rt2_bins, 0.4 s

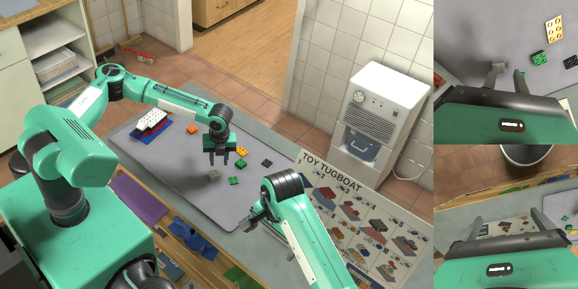R 405 -277 255, 0 0 -100, 0 100 0, 110. L 606 117 70, -1 0 -100, 77 -64 0, 37. Base. Camera -74 -566 1158, 49 50 -72, 72 -69 1

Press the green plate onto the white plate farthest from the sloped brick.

0 128 127 128 128 128 128 0 138 85 121 129 128 149 170 128 128 128
